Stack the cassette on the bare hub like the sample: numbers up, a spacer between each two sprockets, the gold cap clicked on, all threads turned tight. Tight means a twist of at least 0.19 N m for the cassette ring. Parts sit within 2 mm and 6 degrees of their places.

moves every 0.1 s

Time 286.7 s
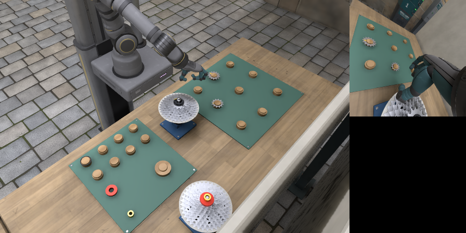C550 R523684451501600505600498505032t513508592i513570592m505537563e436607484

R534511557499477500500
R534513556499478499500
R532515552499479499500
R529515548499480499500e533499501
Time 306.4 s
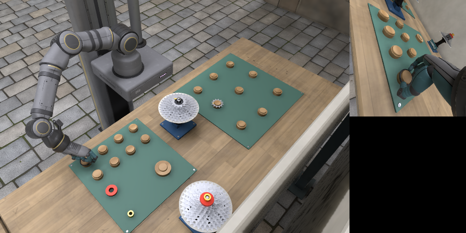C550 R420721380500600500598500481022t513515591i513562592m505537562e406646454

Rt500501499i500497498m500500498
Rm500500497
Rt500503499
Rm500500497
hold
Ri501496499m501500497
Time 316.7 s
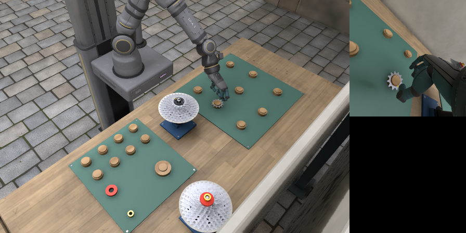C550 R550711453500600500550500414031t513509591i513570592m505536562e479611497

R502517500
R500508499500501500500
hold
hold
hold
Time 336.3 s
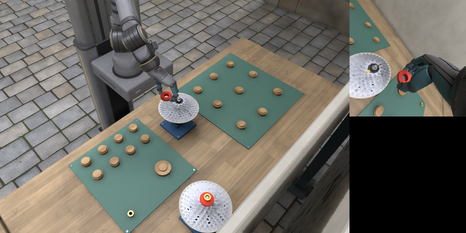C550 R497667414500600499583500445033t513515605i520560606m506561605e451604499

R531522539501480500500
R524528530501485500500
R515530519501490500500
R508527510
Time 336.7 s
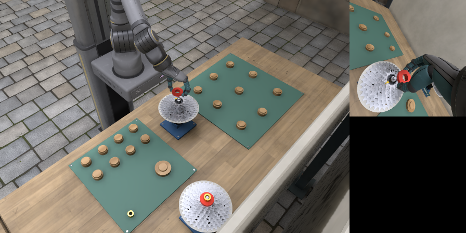C550 R506675425500600500592500462033t513515605i520560606m506561605e451604500

R503523503
R501516501
hold
hold
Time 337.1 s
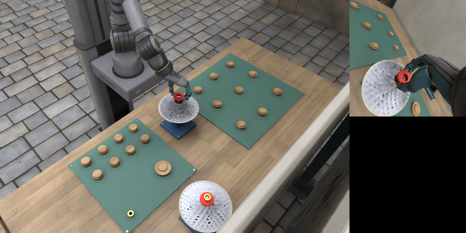C550 R507681426500600500593500463033t513515605i520560606m506561605e451604498

hold
hold
hold
hold
R500500498
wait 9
R500501500
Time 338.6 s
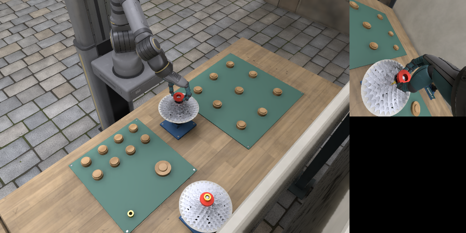C550 R507681426500600500593500463033t513515605i520560606m506561605e451604498

R500502500499500499500
R500504500
R500504500
R500505500
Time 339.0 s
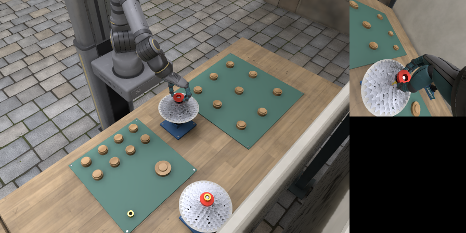C550 R507682426501600499593499463033t513515605i520560606m506561605e451604498

R500506500
R500506499
R500505499
R500503499
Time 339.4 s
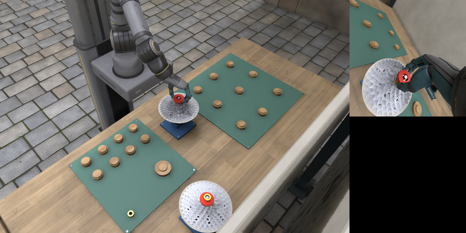C550 R507684426501600499593499463033t513515605i520560606m506561605e451604497

hold
R500501499m499492497
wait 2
R499500499
R498500499501502501500
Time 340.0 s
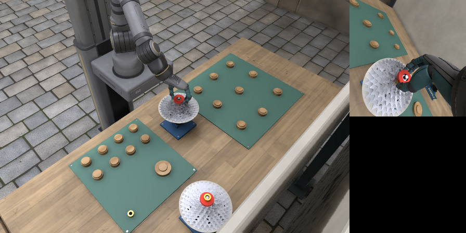C550 R507685426501600499593499463033t513515605i520560606m505561605e451604497

R498500499501513501500
R498500499501526500500
R498500500500535500500
R498500500500539500500
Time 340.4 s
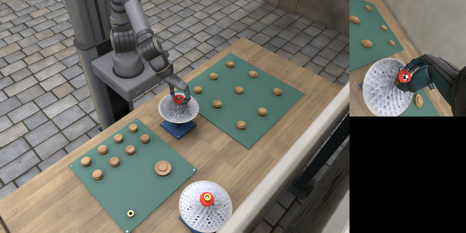C550 R507685426500600500583500444033t513516605i520561606m505562605e451604501

R498500500499540500500
R499500500499540500500e519504527
R499499500499540500500
R499499500500540500500
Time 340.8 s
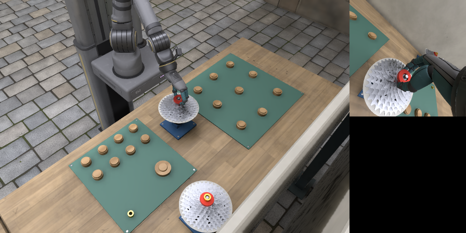C550 R507685426500600500556500417033t513517605i520561606m505563605e455605509

R499499500500540500500
R499500500500540500500e547520529
R499500500500540500500
R498500500500540500500
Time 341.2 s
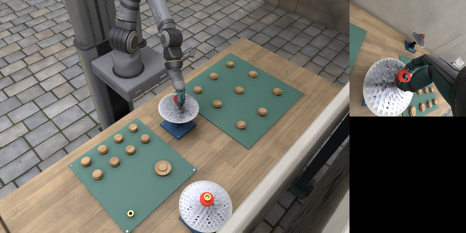C550 R507684426500600500515500401033t513517605i520562606m505563605e469610518

R499500500500540501500
R499500500500540501500
R499500501500542501500
R499500501500545500500
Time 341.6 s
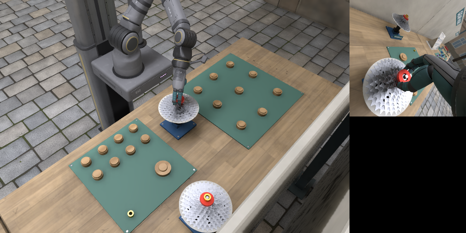C550 R507685426500600499465499406033t513517605i520562606m505563605e484620522

R499500501500551500500
R500500501501557500500
R500500501501564500500
R500500501501569500500
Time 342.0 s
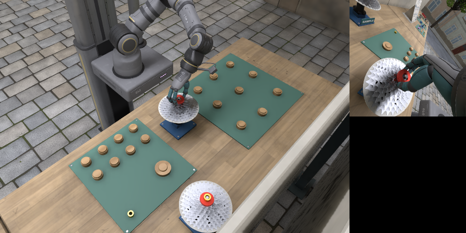C550 R507685426500600500418500443033t513517605i520562606m505563605e499631516

R501500501500571500500
R501500501500572500500
R500500501501572500500e510515436
R499500501501569500500t500513497i499489497m500490497e498501440
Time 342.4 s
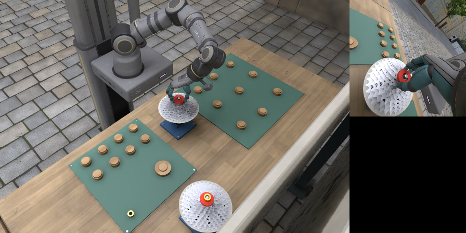C550 R507685426500600499402500519033t514517605i520562606m505563605e508640498

R499499501502550500500
R500499501501528500500
hold
hold
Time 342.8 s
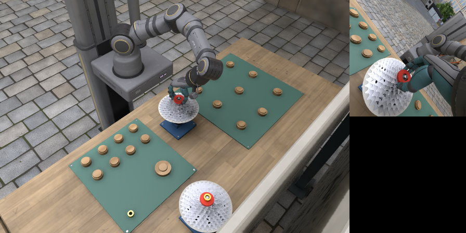C550 R506685426500600500419500559033t513515605i521560605m506562605e506639487

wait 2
Rt500508499i499496499m500496499
Rt500499500i500499500m500499500
Ri500501500m500501500
Rt500498500i500501500m500501500
Rt500498500i500502500m500502500
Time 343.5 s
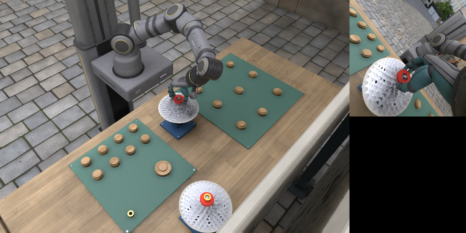C550 R506685426500600500420500559036t514514605i521562606m506563605e506639487

Rt500497500i500502500m500503500
Rt500494500i499509500m500508500
Rt499495500i499509500m500506500
Ri499506500
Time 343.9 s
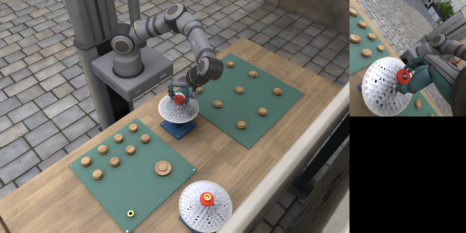C550 R507685426500600500419500559045t513510605i521567606m506568605e506639487

hold
R500499499500488500500m499500500
R501500499500466500500i500499500e497489524
R501499500500446500500
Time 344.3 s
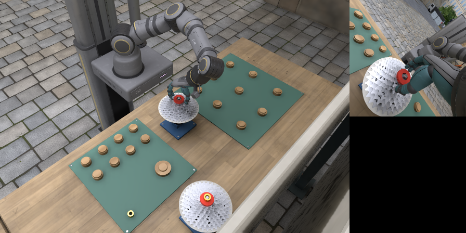C550 R507685426500600500416500554051t513507605i520571606m506571605e506638489

R501499501500433500500t500501500
R500499501500429500500
R499499500500427501500
R499499500500427501500e457463550
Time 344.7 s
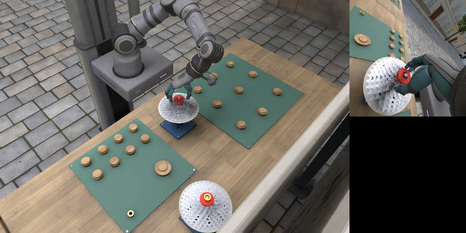C550 R507684426501600500403501475050t513508605i520571606m505571605e501630507

R499499500499426501500
R499500500499426500500
R498500500500427500500
R499501500500428500500
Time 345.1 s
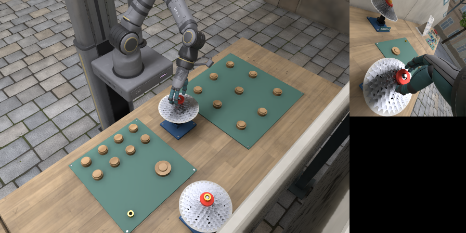C550 R507684426500600500453500412050t513508605i520570606m505571605e482616518

R499501500500429500500
R500503500500433500500
R499504500500439500500
R499504499499445500500
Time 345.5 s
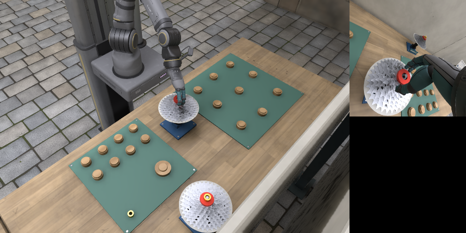C550 R507684427501600501520500402050t513508605i520570606m505571605e458606512

R498502498499448500500
R498501498499450501500
R499500497499450501500
R500500497499445500500
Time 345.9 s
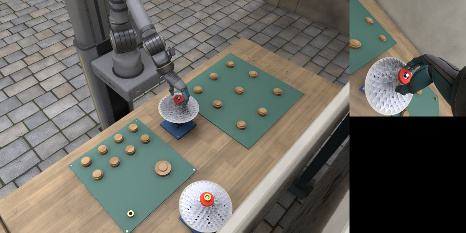C550 R506685427499600501576501435050t513508605i520570606m505571605e449604502

R500499497499438499500
R500498497499431498500
R500498497499428498500
R500499497500427499500
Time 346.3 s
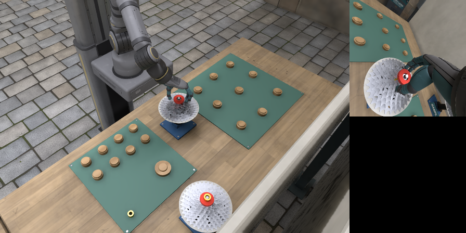C550 R506684426500600500600500501050t513508605i520570606m505571605e453605488

R500500498500427499500
R500500499500427500500
R500500499501427500500
R500500499501427500500
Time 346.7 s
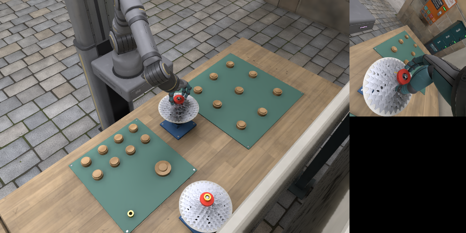C550 R506684426500600499566500575050t513508605i520570606m505571605e462611472

R501500499501428500500
R501500500501428500500
R501500501500428500500
R500499501500442500500
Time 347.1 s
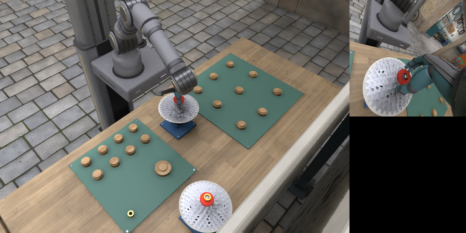C550 R506685426500600500490500600050t513508605i520570606m505571605e470619463

R500499501500464500500
hold
hold
R500500500
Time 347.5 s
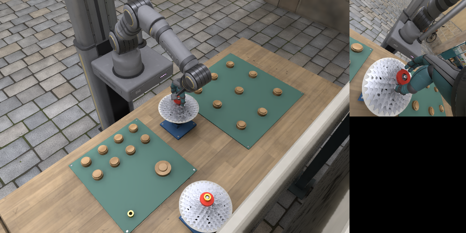C550 R507684426500600500460500592050t513508605i520570606m505571605e473620462

hold
hold
hold
hold
R499500500
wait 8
R500500499t500502500i500498500m500497500
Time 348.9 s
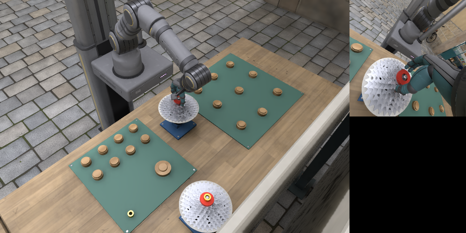C550 R506685426500600500460500592050t513508605i520570606m505571605e473620463

R500500498t500508500i500492500m500492500
Rt500501500i500498500m500497500
Rt500506499i500498499m500497499
Rt500501500i500497500m500498500
R500500499500504500500t500504500i500495500m500495500
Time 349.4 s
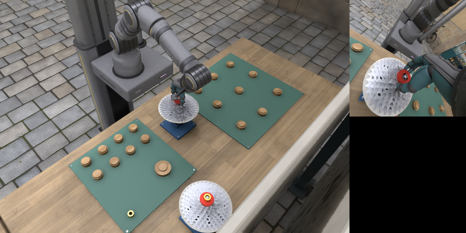C550 R507685426500600500460500592039t513514604i520566605m505565605e473620462

R500500499500522500500t500504500i500495500
R500500498500544500500t500505500i500496500m501500500
R499500498500561500500t500502500i499498500m500498500
R499499498500569500500t501507499i499495499m500495499
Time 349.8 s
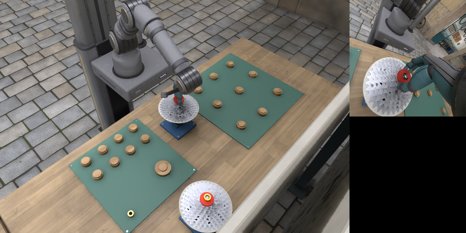C550 R506685425500600500496500600036t512516605i521563606m506565606e469618463

R499499499500572500500t502512497i498492498m500491497
R499499499500573500500t502514497i499491498m500490497
R499499499501573499500
R499499499500573499500
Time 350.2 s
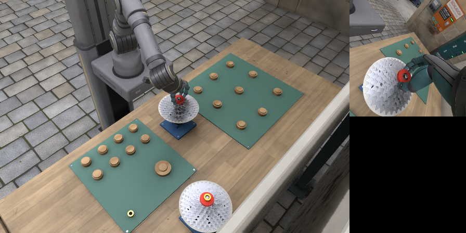C550 R506685426500600500570501572033t513517604i521562605m505564605e461611472

R499499499500573499500
R499499499500572500500
R499499499500567500500
R499499499500562499500
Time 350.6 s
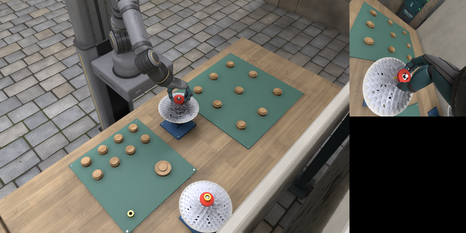C550 R506685426499600500600501500033t513517604i521562605m505563605e453605488

R499499499500554499500
R499499499500548499500
R500499499499543500500
R500499499499541500500
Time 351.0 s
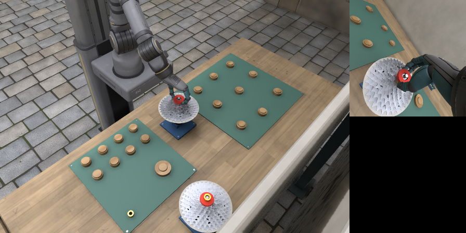C550 R506685426500600501583500445033t513517604i521562605m506563605e449604499

R500499499499540500500
R500499499499539500500
R499499499500539500500
R499499499500539500500
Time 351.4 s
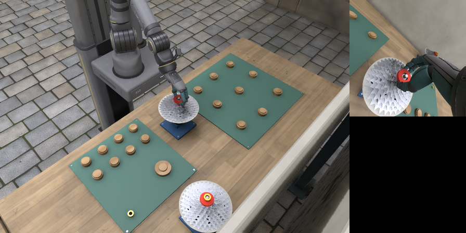C550 R507685426500600500552500414033t513517604i521562605m506563605e451604506

R499499499500540500500
R499499499500540500500
R499499499499540500500e525503504
R499499499499540500500
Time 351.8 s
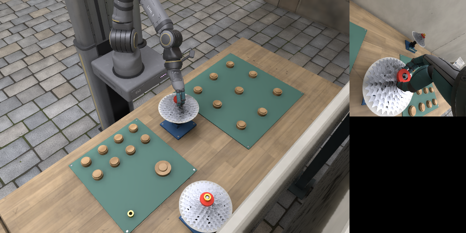C550 R507685426500600500510500401033t514517604i521562605m506563605e458605509

R500499499500540500500e523503493
R500499499500540500500
R500498499500542500500
R500498499500545500500
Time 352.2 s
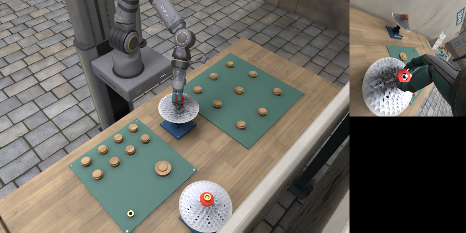C550 R507685426500600500465500406033t514516604i521562605m506563605e466607506

R500499500500551500500
R500500500500557500500
R500500500500563500500
R501500499500567500500e557539475
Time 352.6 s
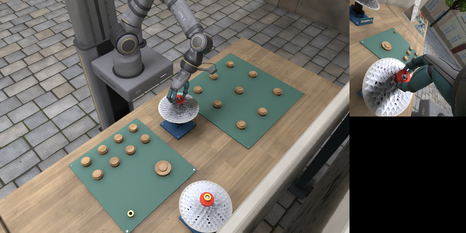C550 R507685426500600499423499436033t513516604i521562605m505562605e486616506

R501500499501570499500
R500500499501571499500
R499500499501571500500e525532452
R499499500501567500500
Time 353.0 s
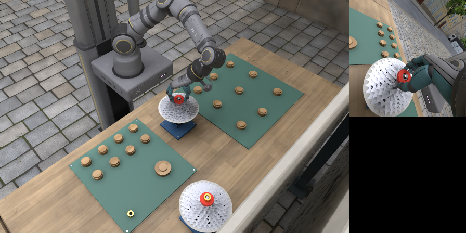C550 R507685426500600499401500510033t512516604i521562605m505563605e500628493

R499499500501549500500
hold
hold
hold
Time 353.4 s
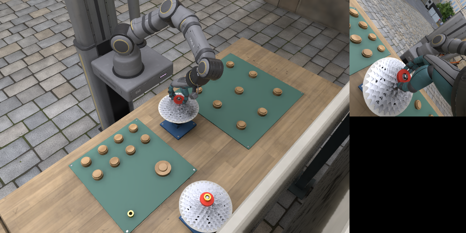C550 R507685426500600500419500558033t513516604i521562605m505563605e501632485

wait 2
Rt501507499i499496499m500496499
Rt500501500i500500501m500499500
Rt500499500i500501500m500501500
Rt500499500i500502500m500502500
Rt500498500i500502500m500502500
Rt500497500i500503500m500503500
Rt500493500i500507500m500506500
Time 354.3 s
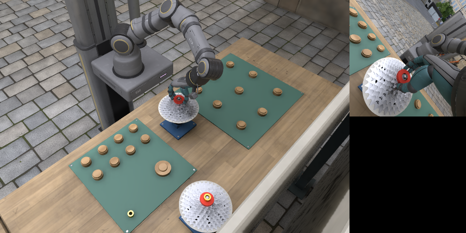C550 R507685426500600500419500559040t512512605i521565606m505566605e501632485

Rt500495500i499506500
hold
hold
R500500499500488500500
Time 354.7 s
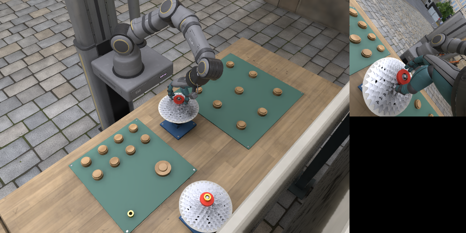C550 R507685426500600500419500559049t512508605i520570606m505570605e501632485

R501500499500466500500e496489521
R501499499500446500500
R501499500500433500500
R500499501500429500500e471466547
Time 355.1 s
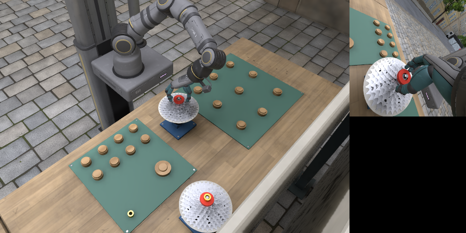C550 R507685426500600500400500505049t512508605i520570606m505571605e499627494

R500499501500427500500
R499499501499427500500e445458534
R499499500499427501500
R499500500499429501500
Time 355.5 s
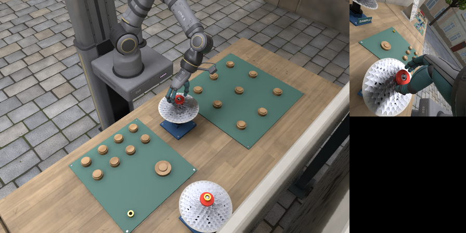C550 R507684426500600500421500438049t512508605i520570606m505571605e484614507

R500502500500433501500e430470503
R500504501501435500500e444481507
R500504501501435500500e454489509
R500501501500435500500
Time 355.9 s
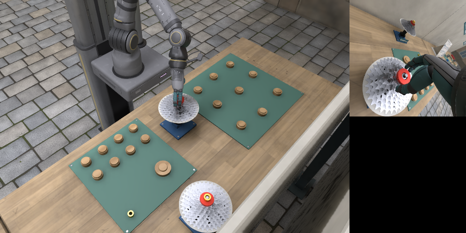C550 R506685426500600501495501400049t512508605i520570606m505571605e464606509

R500499499499439499500
R499499498499445499500
R499500497499450500500
R498500497499452500500
